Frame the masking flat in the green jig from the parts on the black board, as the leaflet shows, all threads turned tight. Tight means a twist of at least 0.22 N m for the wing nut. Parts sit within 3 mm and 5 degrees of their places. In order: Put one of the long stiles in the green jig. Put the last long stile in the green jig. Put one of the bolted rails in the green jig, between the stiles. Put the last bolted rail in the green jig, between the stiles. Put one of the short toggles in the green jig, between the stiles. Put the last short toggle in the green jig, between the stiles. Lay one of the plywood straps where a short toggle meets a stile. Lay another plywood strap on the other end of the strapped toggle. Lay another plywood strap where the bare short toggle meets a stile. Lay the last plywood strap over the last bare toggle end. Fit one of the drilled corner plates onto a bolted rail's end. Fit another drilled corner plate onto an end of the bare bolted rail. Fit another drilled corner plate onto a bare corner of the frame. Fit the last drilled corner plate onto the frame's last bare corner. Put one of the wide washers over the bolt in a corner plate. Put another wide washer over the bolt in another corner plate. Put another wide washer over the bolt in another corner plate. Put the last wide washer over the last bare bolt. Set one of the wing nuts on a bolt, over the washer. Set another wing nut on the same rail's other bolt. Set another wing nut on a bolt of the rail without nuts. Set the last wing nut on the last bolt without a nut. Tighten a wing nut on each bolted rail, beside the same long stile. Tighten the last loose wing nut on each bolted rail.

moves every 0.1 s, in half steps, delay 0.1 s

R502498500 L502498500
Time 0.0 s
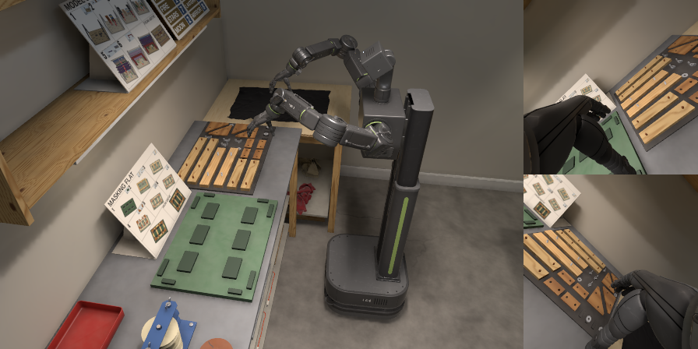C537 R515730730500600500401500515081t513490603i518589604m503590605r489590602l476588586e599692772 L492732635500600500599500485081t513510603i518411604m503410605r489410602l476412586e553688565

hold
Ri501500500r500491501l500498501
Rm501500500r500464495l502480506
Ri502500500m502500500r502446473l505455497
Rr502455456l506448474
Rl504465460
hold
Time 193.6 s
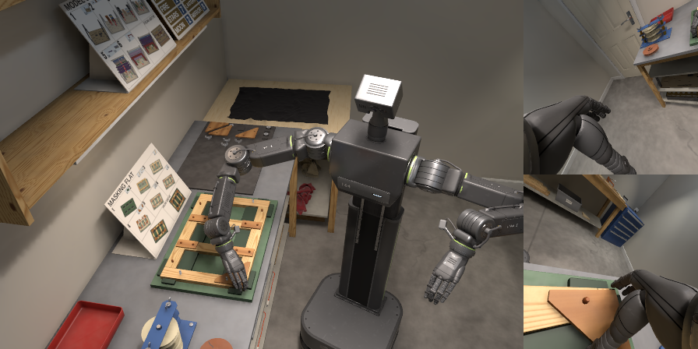C537 R469798497498600498560499420081t512486601i518590604m504597603r489591601l478586587e470729583 L614739438500600500573500568081t513510603i518411604m503410605r489410602l476412586e698713484

R497440510504496498500
R492420523504488496500
R485420552504472496500l499503498
R474438583504454498500
R466462604502442498500e500478538
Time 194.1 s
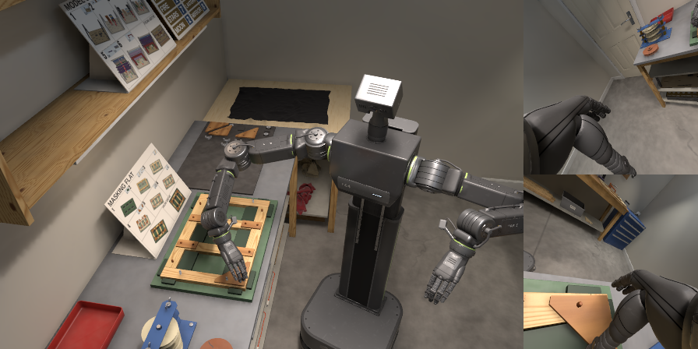C537 R468786500499600499565500424081t512487602i517591604m503593604r489593600l477590585e469725586 L614738438500600500573500568081t513510603i518411604m503410605r489410602l476412586e698713484

R463480612502438498500
R468492598502444498500l500502499
R476498577502456498500
R485500550502472500500
Rl500499500
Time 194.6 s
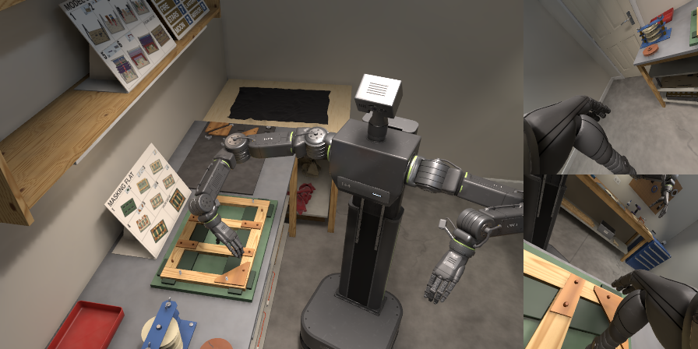C537 R461782520500600500589500454081t512487602i517591604m503593604r489593600l476591583e469722593 L614738438500600500573500568081t513510603i518411604m503410605r489410602l476412586e698712484

hold
hold
hold
hold
B499499499
B496495493
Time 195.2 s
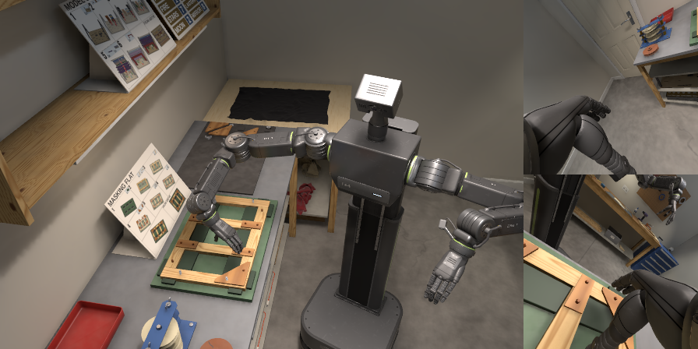C537 R460782523500600500591500459081t512487602i517591604m503593604r489593600l476590583e469722594 L614738438500600500573500568081t513510603i518411604m503410605r489410602l476412586e698712484

B490487484
B484480474
B478473464
B473466455
B468460448
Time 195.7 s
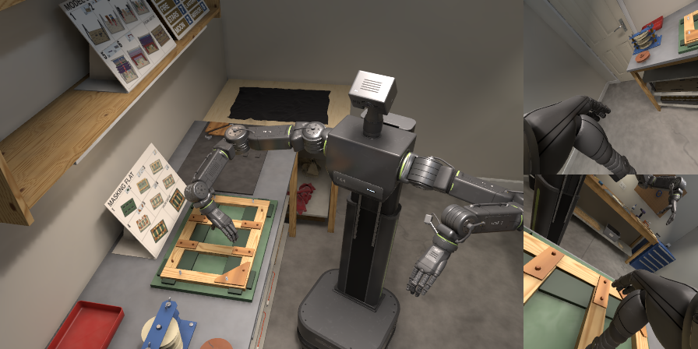C537 R454782542500600501588501453081t512487602i517591604m503593604r489593600l476590583e468722613 L601739446500600500578500563081t513510603i518411604m503410605r489410602l476412586e688713487

B463456442
B459453436
B457450431
B455447429
B454446428
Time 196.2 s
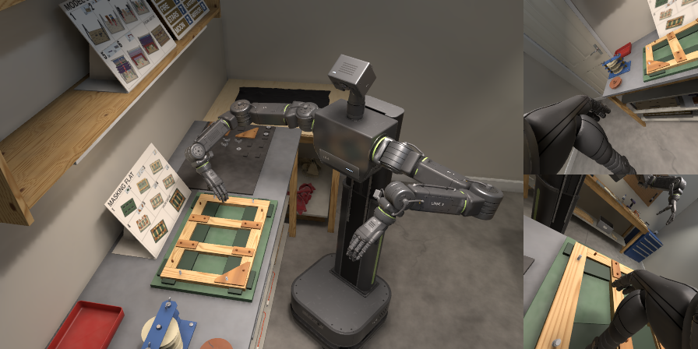C537 R443782605500600501575500434081t512487602i517591604m503593604r489593600l476590583e472722671 L566739479500600500590500544081t513510603i518411604m503410605r489410602l476412586e659713499

B454447427
B455448428
B456449432
B459452436
B463457441
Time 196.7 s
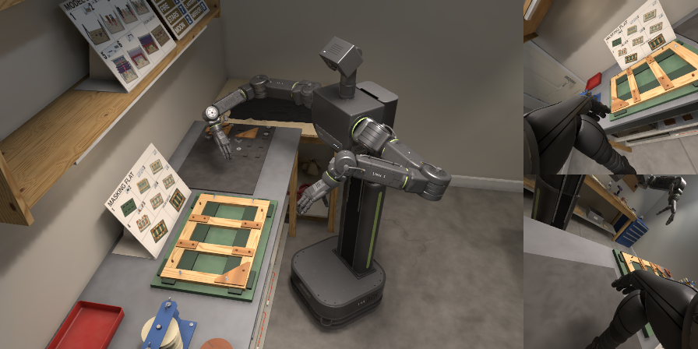C537 R448782681500600500556500417081t512487602i517591604m503593604r489593600l476590583e494722736 L534738527500600500598500519081t513510603i518411604m503410605r489410602l476412586e629713522

B468462448
B473467456
B478473465
B484480474
B490487483
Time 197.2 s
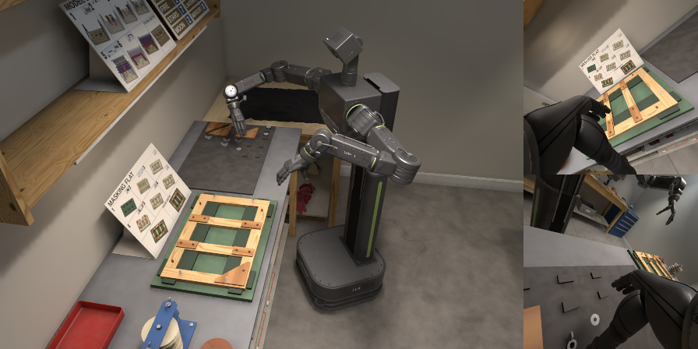C537 R464782731500600500540500408081t512487602i517591604m503593604r489593600l476590583e518722776 L520738564500600500600500501081t513510603i518411604m503410605r489410602l476412586e613712541

hold
hold
hold
hold
hold
